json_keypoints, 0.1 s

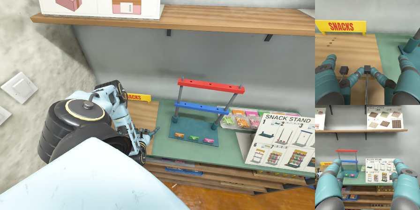R 331 -379 473, 74 67 -5, 67 -74 0, 112, tips 19 -66 131, 19 66 131, -19 66 131, -19 -66 131. L 307 390 64, 69 60 -41, 66 -75 1, 112, tips 18 75 127, 19 -75 127, -19 -14 133, -19 13 133. Base. Head 48 50. Camera 103 56 750, 43 48 -77, 74 -67 0
{"right": {"points": [241.5, -459.0, 479.7, 286.5, -329.9, 473.2, 374.6, -427.8, 473.4], "thumb": [18.7, -65.9, 131.3], "index": [18.6, 65.8, 131.1], "middle": [-18.6, 66.4, 131.0], "ring": [-18.6, -66.2, 131.0]}, "left": {"points": [224.5, 318.1, 113.0, 350.4, 340.8, 64.4, 263.4, 439.6, 63.3], "thumb": [18.1, 74.6, 127.2], "index": [18.6, -75.2, 127.0], "middle": [-18.6, -13.7, 133.2], "ring": [-18.6, 13.4, 132.6]}, "base": [0.0, 0.0, 0.000], "head": [0.839, 0.874]}

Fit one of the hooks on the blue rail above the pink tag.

{"right": {"points": [241.5, -458.8, 479.9, 286.6, -329.7, 473.3, 374.7, -427.6, 473.6], "thumb": [18.7, -66.2, 130.6], "index": [18.6, 66.1, 130.5], "ring": [-18.6, -66.1, 131.0]}, "left": {"points": [225.2, 317.8, 134.0, 351.3, 340.3, 85.8, 264.3, 439.2, 84.4], "thumb": [18.1, 74.8, 127.1], "index": [18.6, -74.9, 126.7], "middle": [-18.6, -0.7, 128.2], "ring": [-18.6, -1.0, 126.6]}}
